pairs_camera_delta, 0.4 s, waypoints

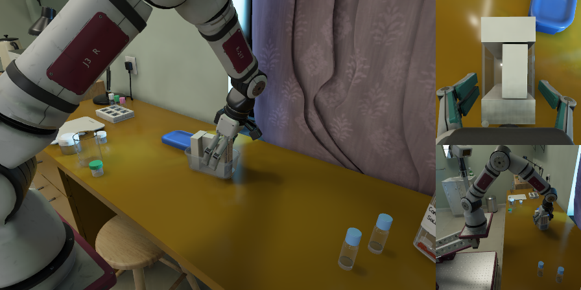R 4 31 811, -29 76 58, 48 -41 78, 108. Camera 455, -1 -89 -46

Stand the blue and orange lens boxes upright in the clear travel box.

position x=+0 y=+0 z=+0 grip=-22
